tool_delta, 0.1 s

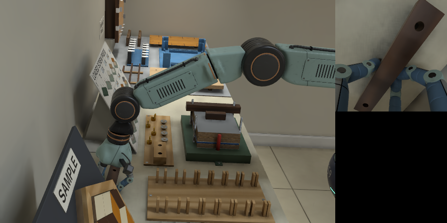R -124 654 973, -18 98 0, -98 -18 2, 22, tips 0 -27 146, 6 13 140, -6 13 141. Base. Camera 671, 3 40 92, 100 -7 0

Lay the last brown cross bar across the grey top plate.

R492499468500501507485t500513496i503492500m497492500
